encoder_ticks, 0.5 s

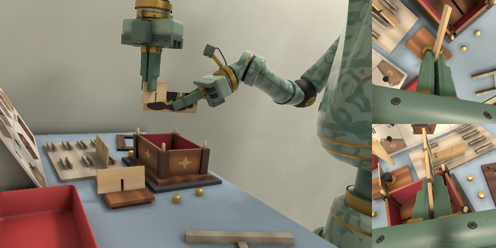R joints 37 1 -67 96 17 -61 49, 449 179 154, 60 63 -49, 73 -69 0, 3. L joints 91 62 -94 110 117 -99 -9, 438 309 201, 0 -2 -100, -100 -5 0, 3. Torso joints 376. Base. Camera 100 756 231, 48 -86 -18, -86 -50 9
2469,2060,1282,3141,2246,1356,2607,3,3084,2755,979,3297,3374,917,1951,3,376,0,0,2048

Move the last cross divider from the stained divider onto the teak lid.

2469,2060,1283,3142,2246,1355,2608,0,2930,2758,1003,3085,3261,1070,1320,0,376,0,0,2048
